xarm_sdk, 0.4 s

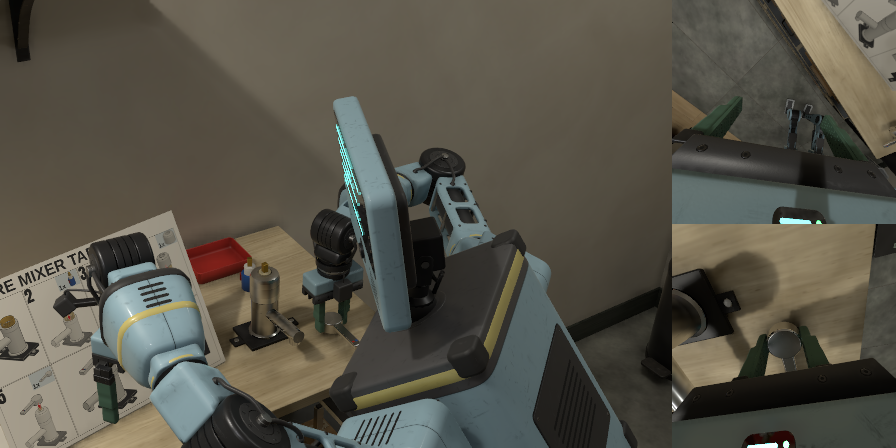R 374 -260 22, 0 -1 -100, -60 -80 1, 43. L 484 286 258, 0 0 -100, 0 -100 0, 110. Base. Camera -88 1168 1157, 26 -81 -52, -94 -33 4
right.set_servo_cartesian([373.7, -259.8, 22.5, 179.6, -0.1, -37.1])
right.set_gripper_position(331)
left.set_servo_cartesian([484.1, 286.2, 257.7, 180.0, 0.0, 0.0])
left.set_gripper_position(850)
base.move(0.0, 0.0, 0.0)

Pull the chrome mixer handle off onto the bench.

right.set_servo_cartesian([373.5, -259.8, 15.1, 179.7, -0.1, -37.0])
right.set_gripper_position(493)
left.set_servo_cartesian([484.0, 286.2, 257.6, 180.0, 0.0, 0.0])
base.move(-0.2, 0.0, 0.0)
